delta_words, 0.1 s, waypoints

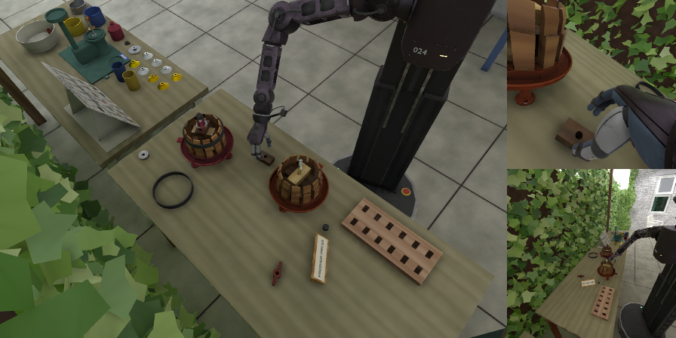R -26 1022 750, 21 97 -15, -57 0 -82, 53, tips 12 6 105, 20 72 105, 6 72 105, -9 34 55, -18 33 50. Base. Camera 1082, -5 83 55, 100 7 0

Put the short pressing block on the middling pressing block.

R down 13 away 1 cw 2 close 1t500499500i501500501m500501500r500500500l500500500 B500499500
